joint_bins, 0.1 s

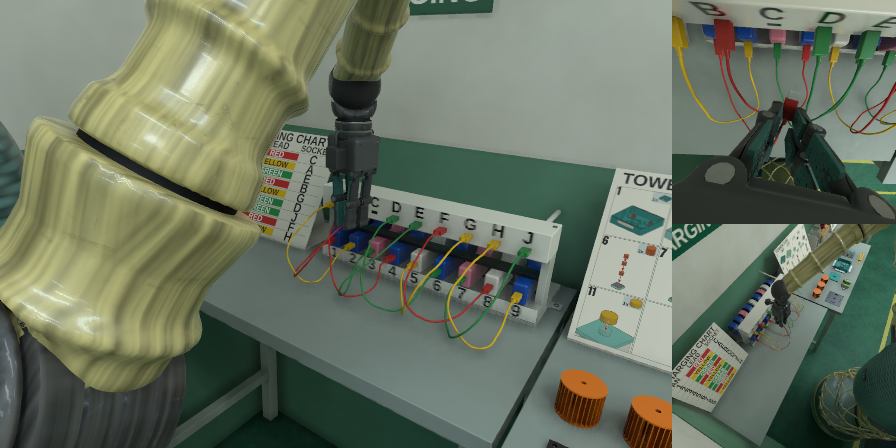R joints 151 17 24 111 -34 -52 61, 671 -140 161, -1 -1 -100, -40 -92 1, 15. Torso joints 500. Base. Camera -48 -472 435, 84 42 -34, 46 -89 2

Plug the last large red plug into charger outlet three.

122 129 132 122 123 125 117 20 129 128 128 128
